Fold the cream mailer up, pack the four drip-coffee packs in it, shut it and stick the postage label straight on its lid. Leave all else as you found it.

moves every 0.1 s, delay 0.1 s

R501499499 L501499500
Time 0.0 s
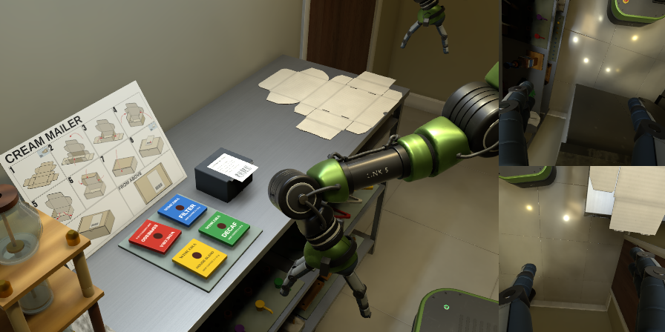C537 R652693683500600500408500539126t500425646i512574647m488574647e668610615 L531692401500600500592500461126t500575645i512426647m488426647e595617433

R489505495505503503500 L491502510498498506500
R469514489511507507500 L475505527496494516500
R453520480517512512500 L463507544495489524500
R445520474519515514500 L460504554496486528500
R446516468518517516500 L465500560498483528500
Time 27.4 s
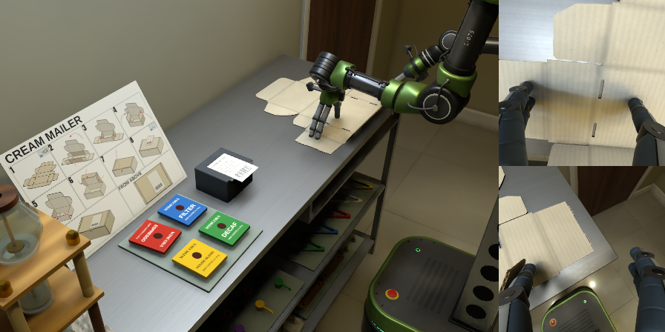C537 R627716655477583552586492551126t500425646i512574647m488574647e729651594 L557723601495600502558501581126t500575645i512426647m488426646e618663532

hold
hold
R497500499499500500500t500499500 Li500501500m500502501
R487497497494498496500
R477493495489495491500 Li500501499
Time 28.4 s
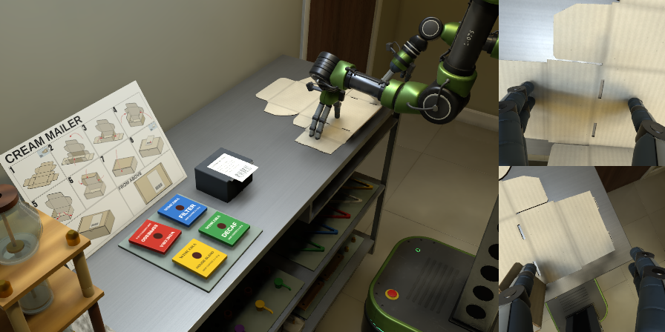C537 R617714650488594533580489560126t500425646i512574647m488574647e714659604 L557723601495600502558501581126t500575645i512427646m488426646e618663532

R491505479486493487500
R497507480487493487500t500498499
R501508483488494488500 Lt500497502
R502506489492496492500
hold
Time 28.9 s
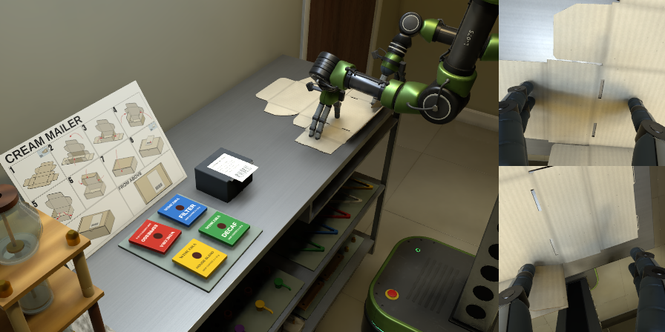C537 R613716641506599513570487570126t500424645i512574647m488574647e701662611 L557723601495600502558501581126t500575645i512426646m488426646e618663532

R501501498498499499500 Lt500496502m500501501
hold
Rt500501500
R500499503
R501492515500501500500
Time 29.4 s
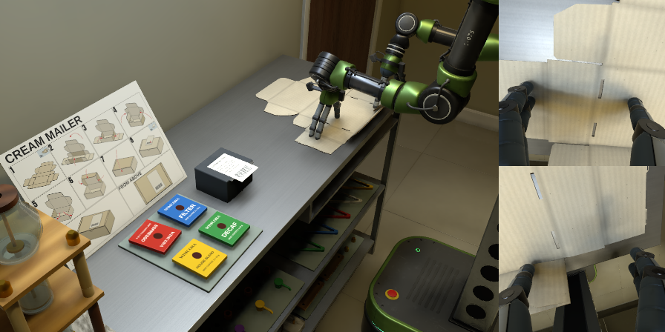C537 R614717639509599509568488572126t500424645i512574647m488574647e700663612 L557723601495600502558501581126t500575646i512426646m488426647e618663532

R503486529500502501500
R511484538500505502500t500501501
R517488539500508503500 L500504498
R514494538500509504500 L495492495497498501500
R505499538499510504500 L488481490497495501500t500496501
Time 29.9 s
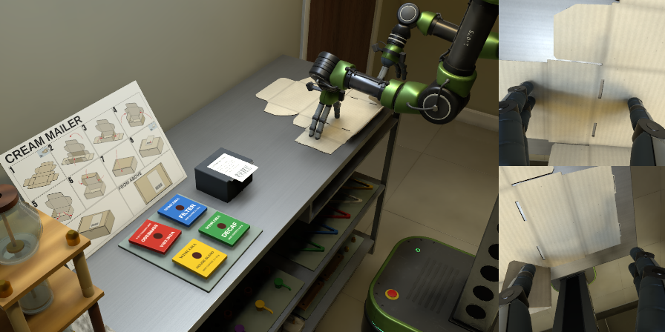C537 R617712651507599508573490568126t500425645i512574647m488574647e697663611 L557723601495600502558501581126t500575646i512426646m488426647e618663532

R493503539498509503500 L477479484498490500500
R484505539498508502500 L468485478500486499500t500501499m500499499
R479506538498507502500 L463494474500483498500t500503498
R477507538498507502500 L462498473500483498500
R477508537498507502500 L462499474500482498500t500502499
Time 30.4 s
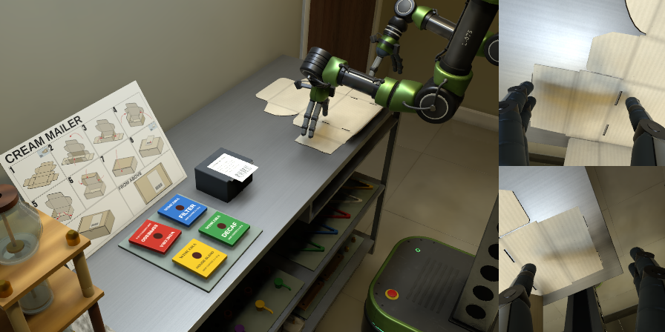C537 R614713668503600504581495558126t500425646i512574647m488574647e689663617 L546717594496600500545502589126t500573646i512426646m488427647e614662533

R478510536498507502500 L463500475500483498500
R480516531498506502500 L468509478500485498500t500501500
R484520526499505501500 L473516482500488499500
R490516516 L484515489500492500500
R496508507500501501500
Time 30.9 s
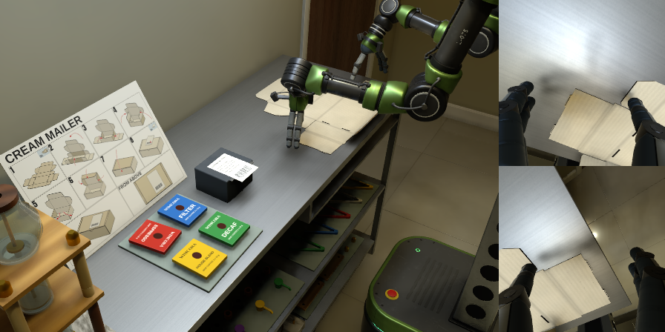C537 R604719683501600500587499550126t500425646i512574647m488574647e678662629 L531720583500600500522500598126t500575645i512426646m488426646e607661533

hold
L502500499500500500500
hold
hold
R500505498 L501505500
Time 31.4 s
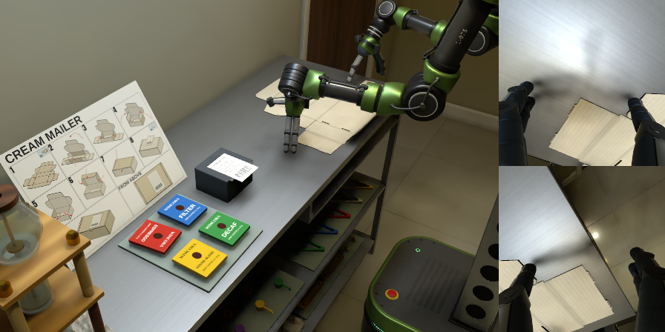C537 R603722685500600500587500549126t500425646i512574647m488574647e676662630 L529722582500600500518500598126t500575645i512426646m488426646e606661533

R501509496 L502509500
R500508494 L503508502
R499504493 L504504504
R497501493 L505502505
R496501494 L505501505i500501501
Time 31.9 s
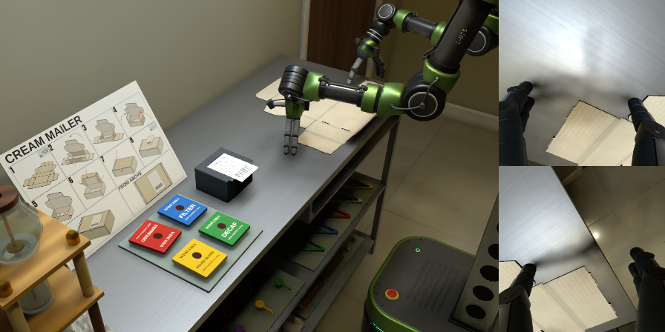C537 R602724684500600500587500549126t500425646i512574647m488574647e677662629 L529724583500600500518500598126t500575645i512425646m488425646e606661534

R497499495t500499499 L505499503
R499496496t500497498 L504497502m500502501
R500494496t500494498 L504494501t500505499m500501501
R500490497t500493497 L503491501t500506498
R499487496t500491497 L504488502t500507497
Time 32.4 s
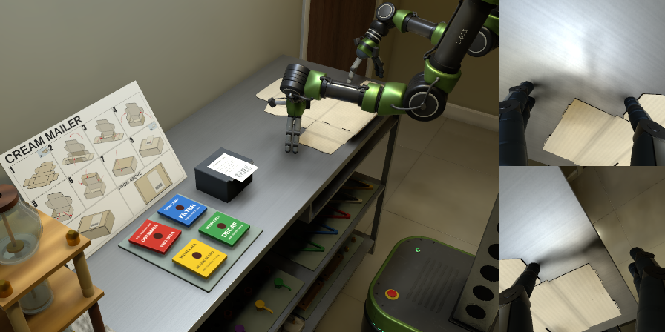C537 R601723683500600500587500548126t500430647i512574647m488574647e677662629 L530723584500600500518500598126t500570647i512426647m488426647e607661534

R498485495t500490496 L504486503t500509496
R497484494t500489496 L505484505t500510496
R496484492t500489495 L506483507t500512495
R494484490t500488494 L508483509
R492486488t500488494 L509485512t500514494
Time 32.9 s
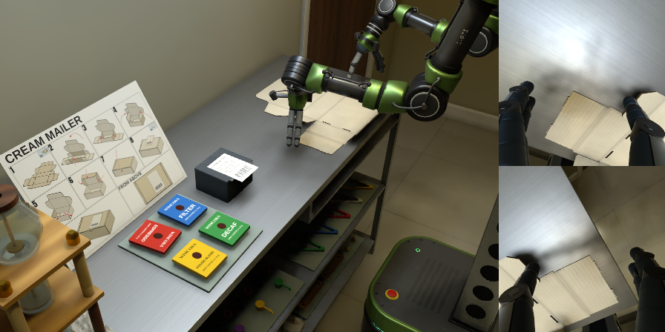C537 R601716682500600500588500548126t500429648i512574647m488574647e677662628 L531717585500600500518500598126t500569648i512426647m488426647e608661534

R490489484t500487494 L512489515t500515493
R486494480t500487494 L515494520t500515493
R482500475t500487494 L519501526t500516492
R479507471t500488494 L522507530t500515492
R476510470 L522510533
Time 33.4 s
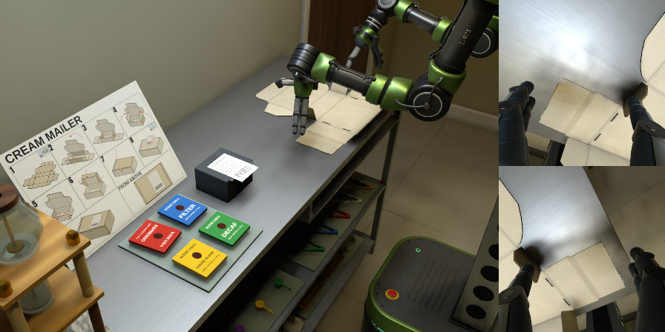C537 R596710675497600499587503549126t500419643i512574647m488574647e677662627 L536710591500600503518497598126t500580644i512426647m488426647e609661534

R476510470t500504502 L521511532t500497501
R479513471t500510505 L520513529t500491505
R483517473t500512506 L520516525t500489506
R488519478t500512506 L517519518t500489506
R492519484t500509505 L513519513t500489505
